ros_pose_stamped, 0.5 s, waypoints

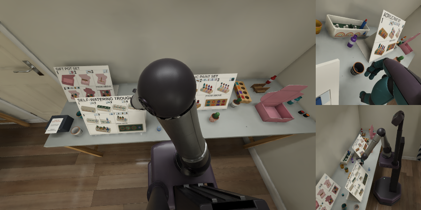R 385 136 960, 1 0 -100, 50 -87 0, 38, tips 15 21 124, 24 73 125, 6 73 125, -10 40 66, -21 39 60. Base. Camera 11 150 1589, 55 -4 -84, -6 -100 0
pose: {position: {x: 0.3849, y: 0.1357, z: 0.9598}, orientation: {x: 0.966, y: 0.258, z: 0.004, w: 0.001}}
gripper: {position: 0.0375}
thumb: {thumb_x: 0.0151, thumb_y: 0.0209, thumb_z: 0.1238}
index: {index_x: 0.0241, index_y: 0.0734, index_z: 0.1254}
middle: {middle_x: 0.0064, middle_y: 0.0735, middle_z: 0.1252}
ring: {ring_x: -0.0096, ring_y: 0.0401, ring_z: 0.0662}
little: {little_x: -0.0212, little_y: 0.0395, little_z: 0.0595}
base: {forward: 0.0000, left: 0.0000, turn_left: 0.000}

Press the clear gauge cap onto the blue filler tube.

pose: {position: {x: 0.2987, y: 0.1227, z: 0.8901}, orientation: {x: 0.965, y: 0.261, z: -0.001, w: 0.000}}
gripper: {position: 0.0373}
thumb: {thumb_x: 0.0152, thumb_y: 0.0208, thumb_z: 0.1239}
index: {index_x: 0.0241, index_y: 0.0735, index_z: 0.1250}
middle: {middle_x: 0.0064, middle_y: 0.0737, middle_z: 0.1251}
ring: {ring_x: -0.0097, ring_y: 0.0404, ring_z: 0.0654}
little: {little_x: -0.0219, little_y: 0.0393, little_z: 0.0588}
base: {forward: -0.0001, left: 0.0002, turn_left: 0.000}
